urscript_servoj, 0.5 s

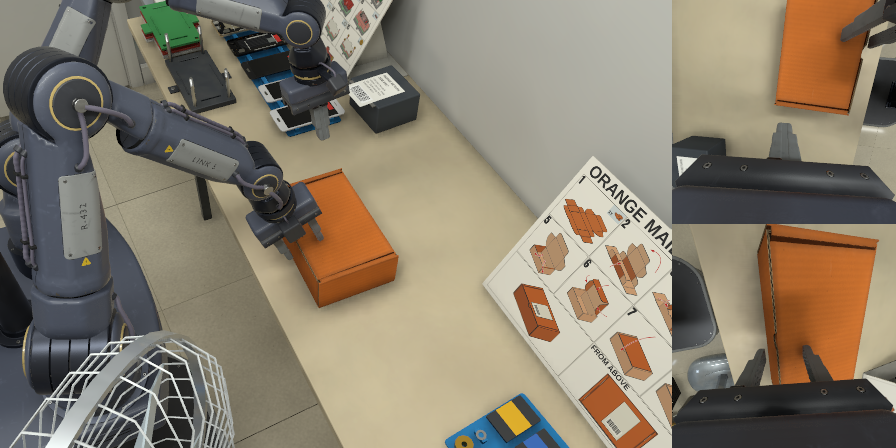R joints -69 44 -56 116 22 25 -87, 446 -67 75, 34 0 -94, 94 1 34, 52. L joints 3 41 31 76 -35 70 -56, 561 94 161, 10 -14 -98, -99 -1 -10, 0. Torso joints 450. Base. Camera 149 -735 977, 31 57 -76, 90 -44 3
servoj([-1.2043, 0.7745, -0.9699, 2.0233, 0.3798, 0.4446, -1.5105]) # right
rq_move(134) # right
servoj([0.0441, 0.7146, 0.5345, 1.3195, -0.6131, 1.2212, -0.9856]) # left
rq_move(255) # left
set_torso([0.450])
set_base([0.000, 0.000, 0.0000])

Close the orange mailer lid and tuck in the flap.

servoj([-1.1786, 0.7066, -1.0038, 1.9059, 0.3310, 0.6558, -1.5109]) # right
rq_move(226) # right
servoj([0.2477, 0.5991, 0.5769, 1.5421, -0.6049, 0.8131, -1.0419]) # left
set_base([0.000, 0.000, -0.0001])
